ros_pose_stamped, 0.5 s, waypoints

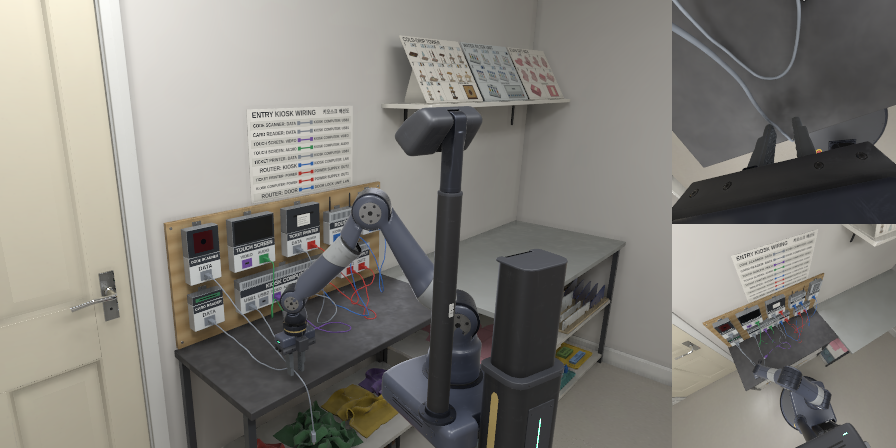R 328 355 36, 1 1 -100, 18 -98 -1, 26. Base. Camera -827 844 820, 85 -46 -27, -48 -88 0
pose: {position: {x: 0.3277, y: 0.3546, z: 0.0359}, orientation: {x: -0.996, y: -0.090, z: -0.004, w: 0.005}}
gripper: {position: 0.0257}
base: {forward: 0.0000, left: 0.0000, turn_left: 0.000}

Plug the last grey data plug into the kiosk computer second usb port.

pose: {position: {x: 0.3276, y: 0.3562, z: 0.0118}, orientation: {x: -0.996, y: -0.089, z: -0.002, w: 0.004}}
base: {forward: 0.0001, left: 0.0001, turn_left: 0.000}
